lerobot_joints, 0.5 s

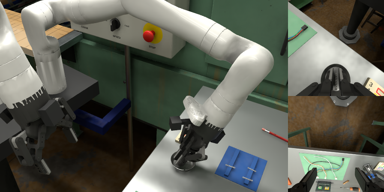R joints 39 28 -5 89 16 47 142, 517 18 963, 33 8 -94, -24 97 0, 85. L joints -8 71 -11 35 -8 95 -45, 661 284 812, -31 -33 -89, -73 68 0, 12. Camera 917 -212 1443, -48 62 -62, 79 61 0
{"right_j1.pos": 39.2, "right_j2.pos": 28.4, "right_j3.pos": -4.6, "right_j4.pos": 88.5, "right_j5.pos": 16.3, "right_j6.pos": 46.7, "right_j7.pos": 141.7, "right_grip.pos": 100, "left_j1.pos": -7.6, "left_j2.pos": 70.6, "left_j3.pos": -11.1, "left_j4.pos": 34.7, "left_j5.pos": -8.2, "left_j6.pos": 94.6, "left_j7.pos": -44.6, "left_grip.pos": 14}

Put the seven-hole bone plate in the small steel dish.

{"right_j1.pos": 39.2, "right_j2.pos": 28.4, "right_j3.pos": -4.6, "right_j4.pos": 88.5, "right_j5.pos": 16.3, "right_j6.pos": 46.7, "right_j7.pos": 141.7, "right_grip.pos": 100, "left_j1.pos": -7.6, "left_j2.pos": 66.5, "left_j3.pos": -11.0, "left_j4.pos": 38.6, "left_j5.pos": -8.0, "left_j6.pos": 93.6, "left_j7.pos": -45.0, "left_grip.pos": 15}
